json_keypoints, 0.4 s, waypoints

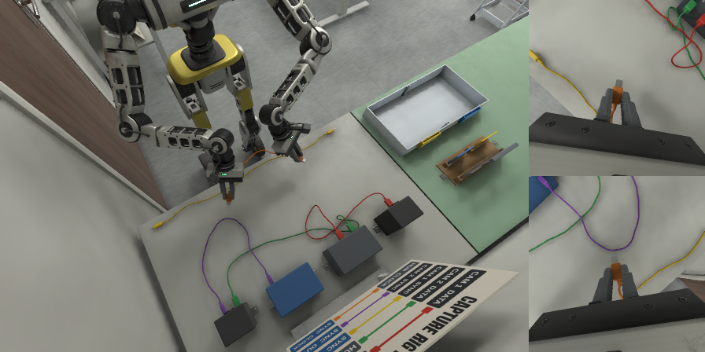R 520 -194 82, 42 -26 -87, -53 -85 0, 16. L 522 88 83, 43 27 -86, 51 -86 -1, 16. Base. Camera 853 -230 926, -36 19 -91, 52 85 -3
{"right": {"points": [469.4, -162.8, 186.1, 529.3, -179.2, 81.8, 510.4, -209.6, 81.9]}, "left": {"points": [471.1, 55.7, 187.0, 531.5, 72.3, 83.1, 513.1, 103.0, 83.5]}, "base": [0.0, 0.0, 0.000]}

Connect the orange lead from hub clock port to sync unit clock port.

{"right": {"points": [468.0, -138.4, 185.6, 528.1, -135.2, 81.3, 525.9, -155.0, 81.3]}, "left": {"points": [467.5, 31.6, 186.3, 528.4, 28.8, 82.5, 526.3, 48.7, 82.7]}}
